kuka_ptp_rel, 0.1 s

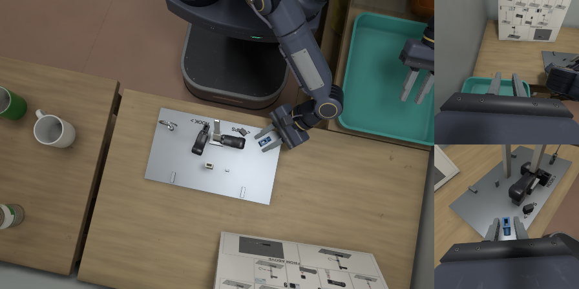R joints -62 81 -19 59 140 -75 120, 493 138 26, 48 -56 -67, -76 -65 0, 31. L joints 55 -20 3 121 46 42 93, 353 432 236, 77 0 -64, -1 -100 0, 24. Torso joints 419. Base. Camera 658 45 1104, -12 -3 -99, -21 98 0

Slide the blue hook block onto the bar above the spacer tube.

R: PTP_REL {A1 0.13, A2 0.16, A3 0.06, A4 -0.30, A5 0.01, A6 -0.32, A7 -0.37}
R: GRIP(0.0)
